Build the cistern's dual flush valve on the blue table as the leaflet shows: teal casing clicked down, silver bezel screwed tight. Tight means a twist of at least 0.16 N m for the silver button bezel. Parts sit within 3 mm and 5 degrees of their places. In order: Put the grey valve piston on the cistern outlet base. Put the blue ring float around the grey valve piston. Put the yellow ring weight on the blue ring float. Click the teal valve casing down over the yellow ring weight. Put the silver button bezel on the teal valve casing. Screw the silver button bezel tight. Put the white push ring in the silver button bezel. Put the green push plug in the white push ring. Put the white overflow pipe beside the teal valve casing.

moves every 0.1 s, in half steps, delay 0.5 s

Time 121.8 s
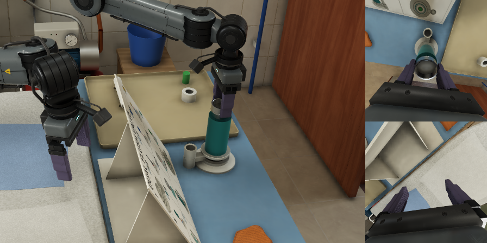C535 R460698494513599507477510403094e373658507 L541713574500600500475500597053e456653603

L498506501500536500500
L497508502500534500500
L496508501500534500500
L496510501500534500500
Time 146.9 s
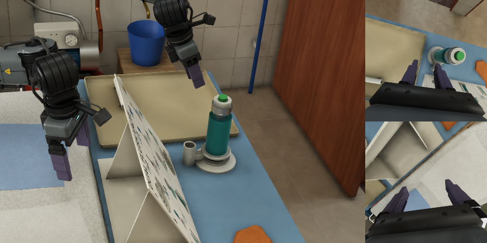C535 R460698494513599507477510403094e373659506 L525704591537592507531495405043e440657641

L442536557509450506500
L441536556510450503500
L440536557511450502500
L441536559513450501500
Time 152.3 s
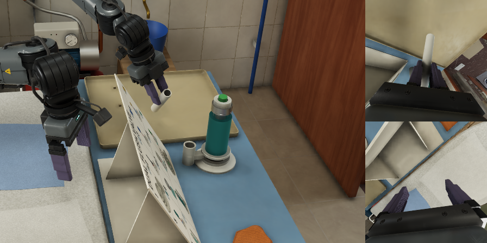C535 R460698494513599507477510403094e373658507 L506725596543590496569470566023e413655653

L534478447468494489500
L530484452468496489500
L525494463471498491500
L519504475479498495500
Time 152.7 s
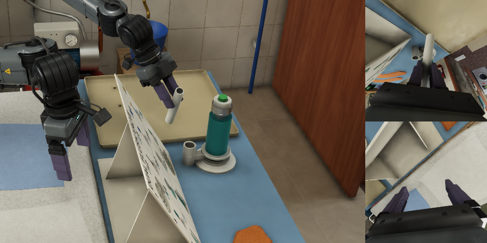C535 R460698494513599507477510403094e373658507 L515718582556579474561482577023e411658646

L508510487488498496500
L501512494
L500508500497500500500
hold
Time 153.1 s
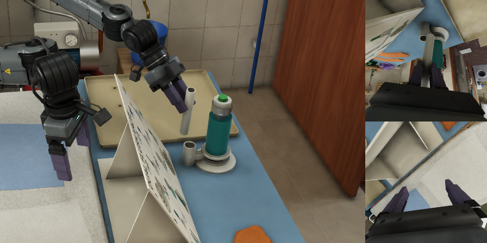C535 R460698494513599507477510403094e373658507 L522715573563567460557495582023e412660639

hold
hold
L499502498
L499504498
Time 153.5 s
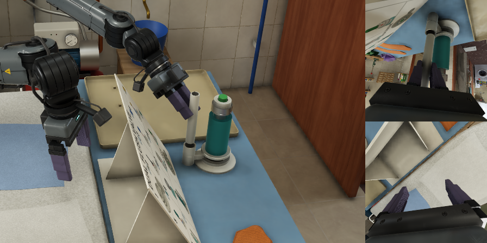C535 R460698494513599507477510403094e373658507 L524717570565562455556500583023e412661638

L500508500
L500510500
L500508500
L500508500
L500510500
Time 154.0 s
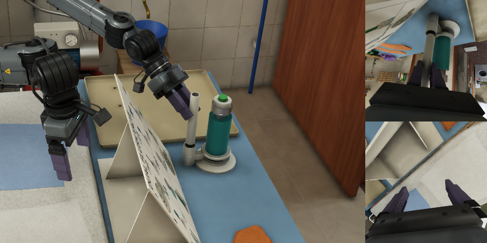C535 R460698494513599507477510403094e373658507 L524717570565562455557500583023e412661638

L500510500
L500510500
L498510501
L498510501
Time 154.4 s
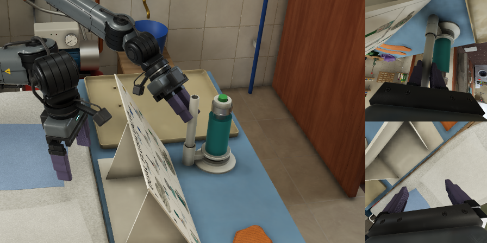C535 R460698494513599507477510403094e373658507 L524719570565562455557500583023e412661637

L500510500
L500510500
L500510500
L500510500
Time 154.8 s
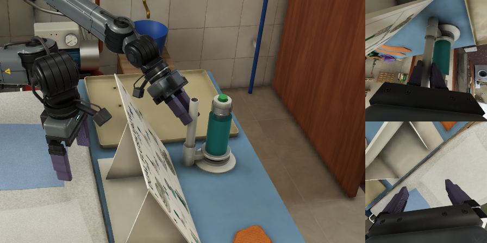C535 R460698494513599507477510403094e373658507 L524721570565562455556500583023e413661637

L500510500
L500508500500500500520
L500506500
hold
